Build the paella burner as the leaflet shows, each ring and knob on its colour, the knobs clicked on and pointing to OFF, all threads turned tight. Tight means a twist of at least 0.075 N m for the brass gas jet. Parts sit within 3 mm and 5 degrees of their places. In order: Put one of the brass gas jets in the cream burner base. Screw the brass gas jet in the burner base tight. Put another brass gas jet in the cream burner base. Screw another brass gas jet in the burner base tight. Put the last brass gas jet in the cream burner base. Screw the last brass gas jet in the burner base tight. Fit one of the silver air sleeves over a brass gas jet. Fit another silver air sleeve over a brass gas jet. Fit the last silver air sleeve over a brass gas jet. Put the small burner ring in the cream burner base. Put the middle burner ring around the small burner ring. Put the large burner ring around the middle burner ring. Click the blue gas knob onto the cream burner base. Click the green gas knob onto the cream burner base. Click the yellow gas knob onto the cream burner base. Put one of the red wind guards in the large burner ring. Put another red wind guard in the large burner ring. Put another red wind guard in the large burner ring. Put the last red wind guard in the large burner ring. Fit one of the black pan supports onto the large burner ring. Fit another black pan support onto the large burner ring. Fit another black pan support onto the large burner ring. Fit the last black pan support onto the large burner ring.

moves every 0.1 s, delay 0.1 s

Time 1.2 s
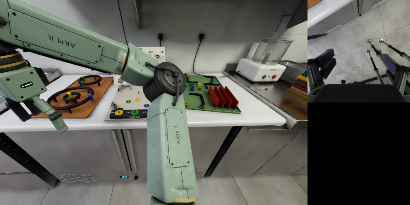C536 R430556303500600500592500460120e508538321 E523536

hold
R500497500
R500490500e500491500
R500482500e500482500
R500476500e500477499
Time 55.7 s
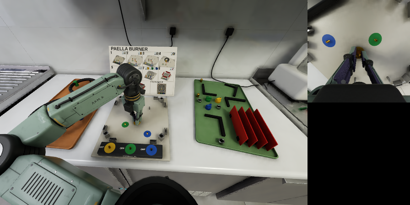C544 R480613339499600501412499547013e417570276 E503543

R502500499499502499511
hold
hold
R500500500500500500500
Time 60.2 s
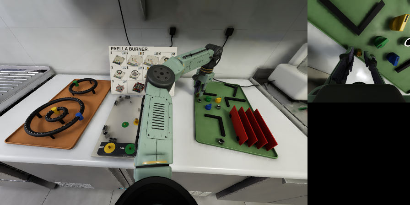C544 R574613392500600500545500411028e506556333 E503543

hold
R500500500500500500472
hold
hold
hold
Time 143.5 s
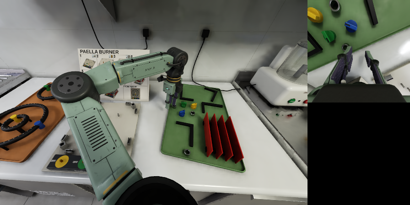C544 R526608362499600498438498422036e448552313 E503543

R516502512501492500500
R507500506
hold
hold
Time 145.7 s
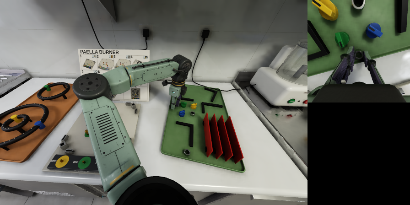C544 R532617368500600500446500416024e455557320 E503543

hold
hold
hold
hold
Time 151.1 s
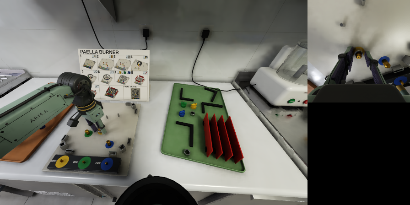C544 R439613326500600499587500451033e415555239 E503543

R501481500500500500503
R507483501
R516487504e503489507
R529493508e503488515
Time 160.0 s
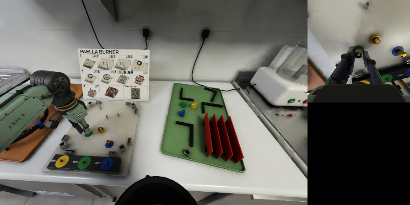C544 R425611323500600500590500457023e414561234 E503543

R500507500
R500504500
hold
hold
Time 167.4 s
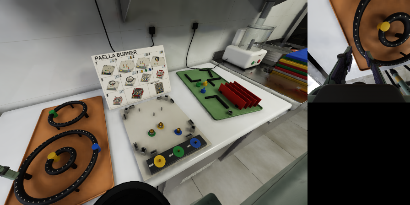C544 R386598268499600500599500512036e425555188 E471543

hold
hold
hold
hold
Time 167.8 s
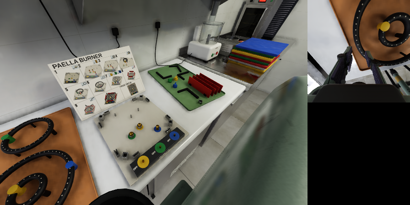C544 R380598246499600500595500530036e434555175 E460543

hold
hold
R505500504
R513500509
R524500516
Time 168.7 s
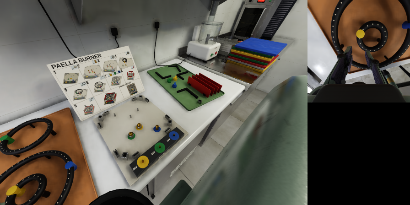C544 R398598257499600500595501530036e435552175 E460543

R552500536500501499500e491485515
R552500537501502499500e484491520
R552500537e475500525
R553500537501501499500e471499533
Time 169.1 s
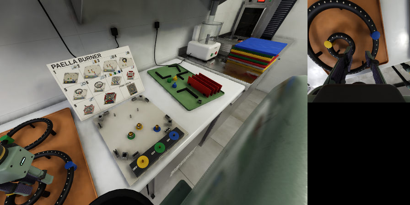C544 R420598273499600500596501528036e431546182 E460543

R553500537500501499500e468497541
R552500537500501499500e464501551
R553500537501501499500e463505561
R552500536501502499500e470500567
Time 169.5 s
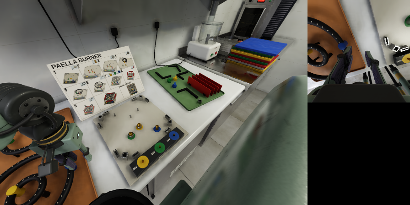C544 R443598288499600499596501526036e417545200 E460543

R553500537e475499576
R553500537500501499500e481502583
R552500537500501499500e489505588
R552500537e499502586
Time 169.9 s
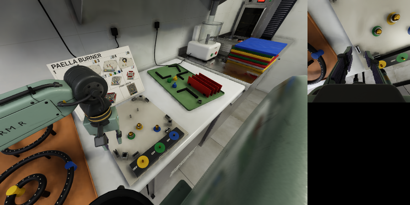C544 R466598303499600499597501524036e407545232 E460543

R553500537501501499500e508504584
R554500538501502499500e517506583
R554500538e525507579
R553499538e532500569
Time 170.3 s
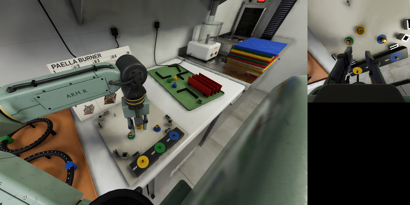C544 R489598319499600499597501522036e410546269 E460543

R553499538501501499500e537503564
R552500537e541508560
R553501538501501499500
R552500537501502500500
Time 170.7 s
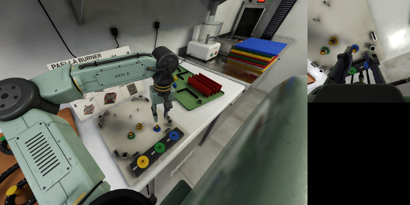C544 R512598334499600499598501521036e427547298 E460543

R553500537
R553500538e552498534
R553502539501501499500e553500529
R552507538e553505526
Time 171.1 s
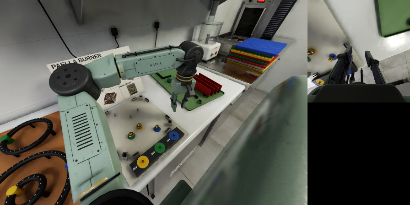C544 R535598350499600499598501520036e449547315 E460543

R552514537502501499500e554511524
R553519538e558515522
R550521537501501500500e558517517
R547517535501502500500e557515511
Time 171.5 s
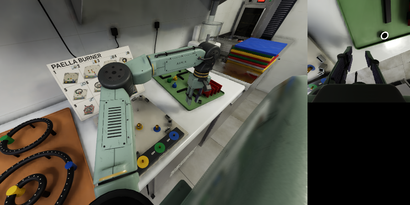C544 R557604365499600499598501518036e473551326 E460543

R540511530e549512505
R527504521e535506501
R516501513
R507501507
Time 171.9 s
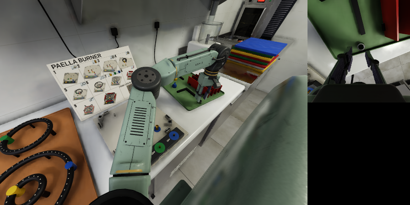C544 R572608375499600499599501517036e495556329 E460543

hold
hold
hold
hold
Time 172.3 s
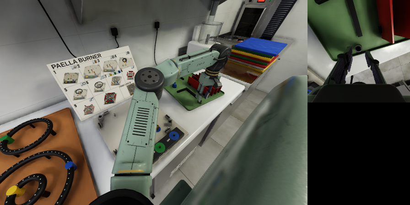C544 R573608376499600500599501517036e498557328 E460543

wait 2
R499506502
R498512503500501499500
R498517503
R499518502
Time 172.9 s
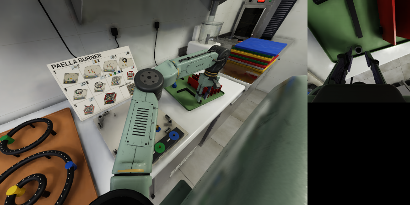C544 R573611377500600500599500516036e497558329 E460543

R500514501
R500508500
R500503500
hold
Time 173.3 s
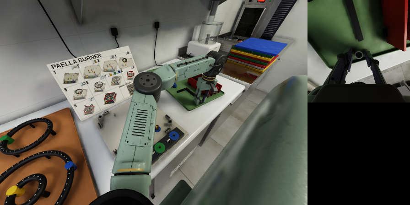C544 R573617377500600500599500516036e496561330 E460543

R500500500500500500464
R500500500
hold
hold
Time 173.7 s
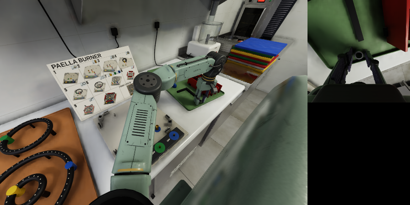C544 R573617377500600500599500516033e496561330 E460543

hold
hold
hold
hold
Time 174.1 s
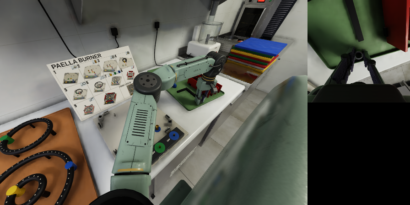C544 R573617378500600500599500516023e496561330 E460543

hold
hold
R500495500
R499488499
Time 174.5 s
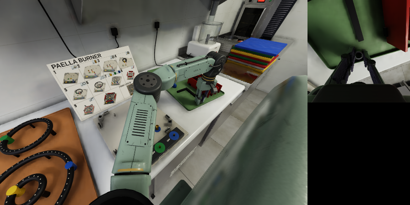C544 R573617377500600500599500516023e496561330 E460543

R495480496
R488474491e486483496
R477476483500502500500e470481495
R466481475500503500500e455484494
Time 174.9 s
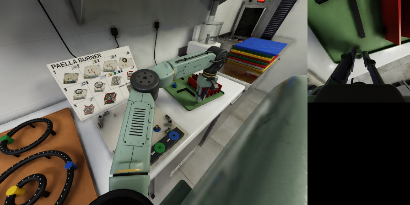C544 R570609376500600500599500516023e493557329 E460543

R456490468499503500500e444488491
R451496463499503500500e440492487
R448500461499504500500e439495483
R448500461498504501500e443496479
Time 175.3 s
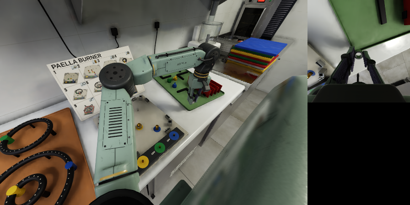C544 R553604363501600502599499511023e470551325 E460543

R448500461498504501500e445497475
R448500461499504501500e446499471
R447500460499504500500e447502467
R449501461498503500500e451504465
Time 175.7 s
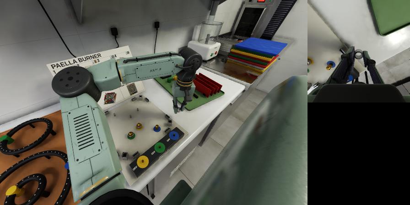C544 R530604346501600502600499505023e445550314 E460543

R454501465498503501500e456505465
R461501471499503501500e466506469
R472500479e474506475
R483500487499501500500e486504485
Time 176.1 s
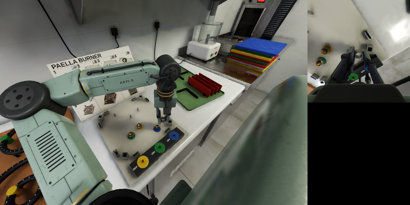C544 R511604332501600501600499501023e426552300 E460543

R492500494
hold
R500500500
hold
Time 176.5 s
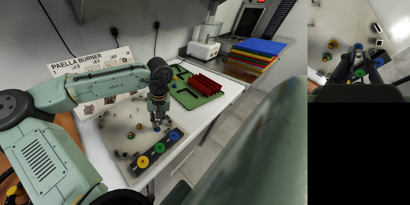C544 R506604328501600500600499500023e422553295 E460543

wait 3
R499504500
R499509500500500501500
R499513501
R499515501
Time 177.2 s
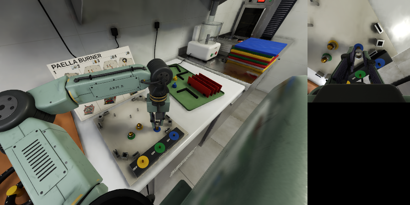C544 R506606328500600500600500500023e422554296 E460543

R499515500
R500514500
R500511500
R500507500
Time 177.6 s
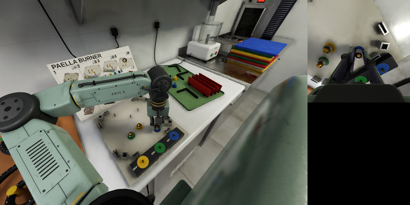C544 R505613328500600500600500500023e421557296 E460543

R500504500
hold
hold
R500500500500500500510
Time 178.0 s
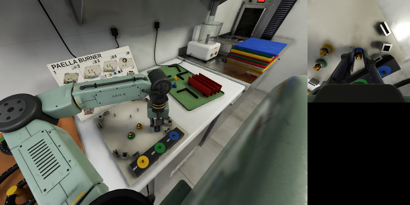C544 R506615329500600500600500500023e421558297 E460543

hold
hold
hold
hold
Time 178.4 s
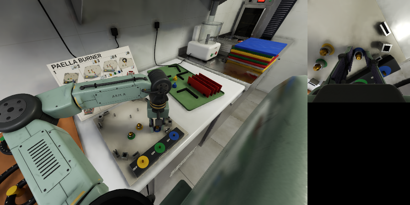C544 R506615328500600500600500500033e421558297 E460543

hold
R500495500
R500488499500501500500
R498480498e500489495
R494474497500502500540
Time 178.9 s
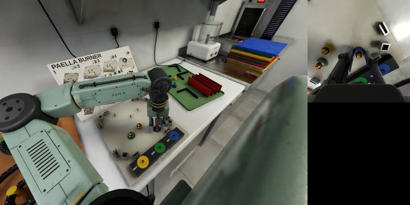C544 R506612328500600500600500499033e421557296 E460543

R484475491500507500540
R474481484499513500540
R460489476499518500540e472514462
R451496470500523500540e468510443
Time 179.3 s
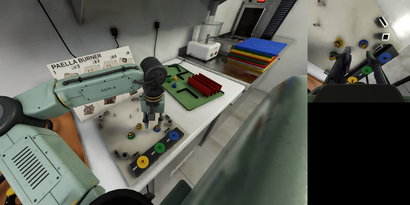C544 R499602325500600500599500489046e417555290 E460543

R446500467500525500540e470503428
R446501466499525501540e476499421
R445501465499526501540e483502417
R446500465499526501535e492500414
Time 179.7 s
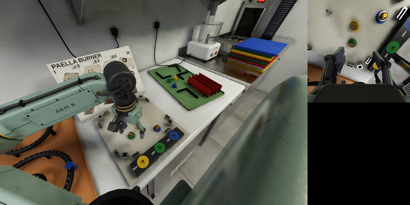C544 R477601311500600501589500455082e404558260 E460543

R445500465499526501500e503495410
R445500466499526501500e511498415
R445501466499526500500e520498420
R443501465499526500500e527496424
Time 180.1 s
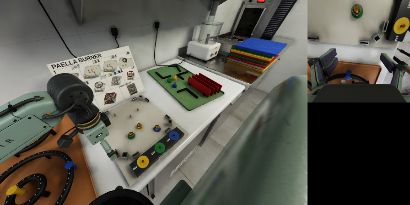C544 R453601297500600501566500425116e403558224 E460543

R444500465500525501500e531496435
R444500466500526501500e531498445
R444501465500526501500e530500456
R446501466500525501500e528497465
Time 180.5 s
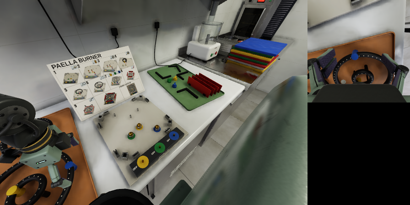C544 R429601282501600501532500405116e415558195 E460543

R453502471500521501500e524493474
R461504476499518502500e516497483
R473505484499512502500e507504491
R484505491500507501500e502506496
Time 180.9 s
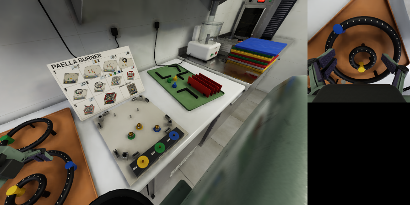C544 R409602270501600500500500400116e425558182 E460543

R493503496e500505499
R498501499e500501500
hold
hold
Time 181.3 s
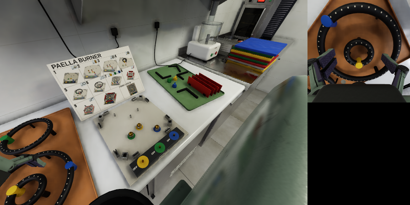C544 R405603267500600501494501400116e425560181 E460543

hold
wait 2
R498503500
R495507500
R493513500499500500500
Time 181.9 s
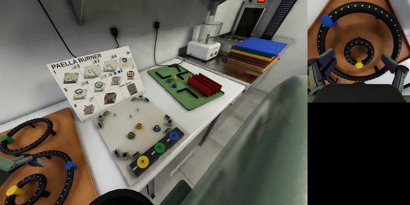C544 R405604268500600500494500400116e425560181 E460543

R494518500
R497519500
R499515500e500506498
R500510500e501502498
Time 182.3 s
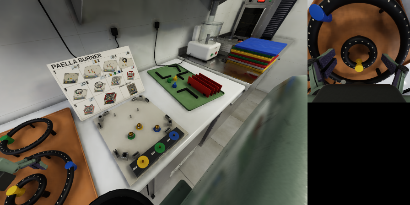C544 R402610268500600499494499400116e424564181 E460543

R500505500
R500502500
hold
R500500500500499500460
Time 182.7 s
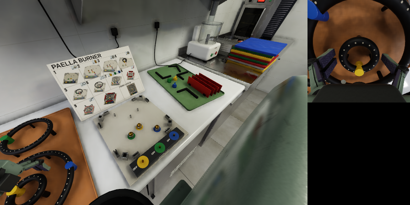C544 R402613268500600499494499400116e424564181 E460543

R500500500500499500460
R500500500500500500460
R500500500500500500460
R500500500500500500460
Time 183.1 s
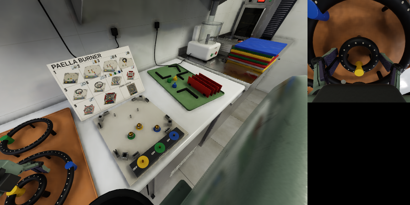C544 R402613268500600500495500400101e424564181 E460543

R500500500500500500460
R500500500500500500490
R500500500500500500490
R500500500500500500490
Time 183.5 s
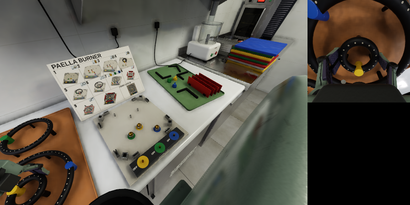C544 R402613268500600499495499400094e424564181 E460543

hold
hold
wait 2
R500495500
R501489501
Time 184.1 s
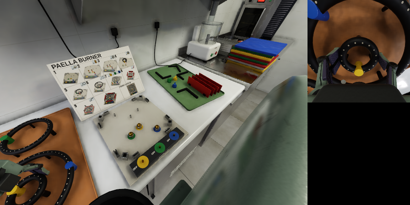C544 R402613268500600499495499400094e424564181 E460543

R505479505500496500500
R510470510500491500500e499478508
R517467517500484500500e498470513
R524471524500478500500e497467518
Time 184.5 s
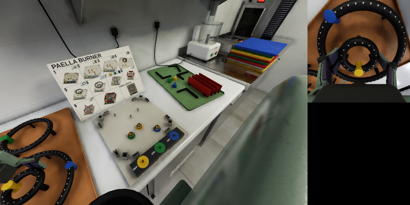C544 R405603270500600500504500400094e424559183 E460543

R530481529500474500500e497466522
R533490532500471500500e491477525
R535495534501469499500e485488529
R534499533501470499500e481496532
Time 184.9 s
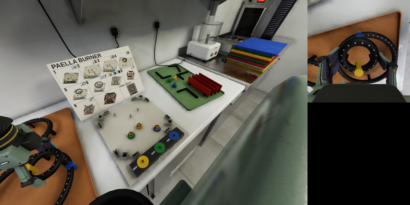C544 R418596283499600499543499410094e422546192 E460543

R534500533500470500500e479498536
R535500534500470500500e477502541
R534500533501470499500e481501542
R534499533501469499500e482503545
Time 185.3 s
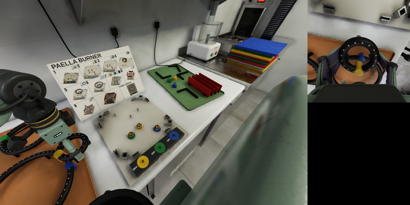C544 R433596297500600499578500437094e413545208 E460543

R535499533501469500500e484503550
R534500533500470500500e488501551
R533500533500469499500e491504553
R534499533501469499500e495503553
